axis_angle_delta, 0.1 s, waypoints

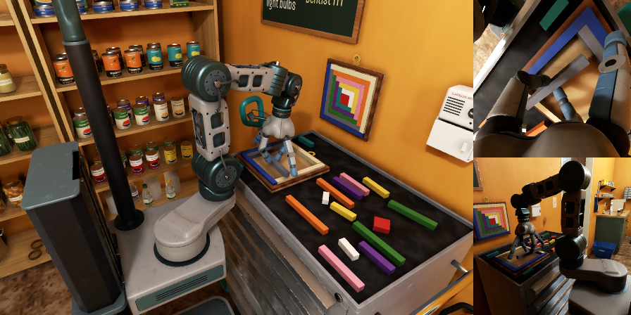R 438 137 1021, -12 2 -99, 99 6 -12, 15, tips 0 -17 157, 115 0 146, 0 17 158, -115 0 145. Base. Camera -34 -585 1567, 35 77 -54, 90 -43 -2

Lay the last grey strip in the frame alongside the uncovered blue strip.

position: -0.9 1.8 -0.3; rotation: 0.83 0.56 -0.03 0.5; gripper: 0.0; thumb: 0.0 0.2 -0.1; index: 0.0 0.0 0.0; middle: 0.0 -0.4 -0.2; ring: 0.0 0.0 0.0
base: 0.0 0.0 0.0
